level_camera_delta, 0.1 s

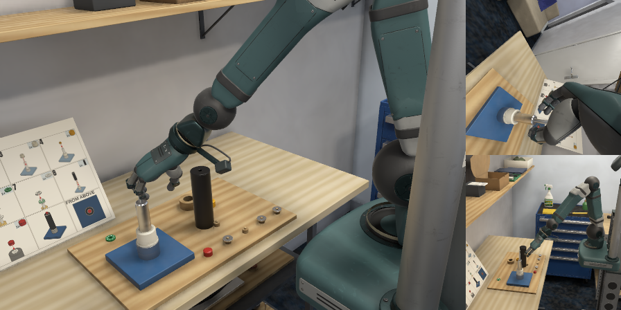R -176 442 789, -15 84 51, -93 5 -35, 39, tips 15 20 124, 21 73 125, 4 74 125. Base. Camera 665, -2 43 90, 100 5 0

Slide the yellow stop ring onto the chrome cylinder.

R512471539491518495490t500510498i500493499m500496499 B500500500
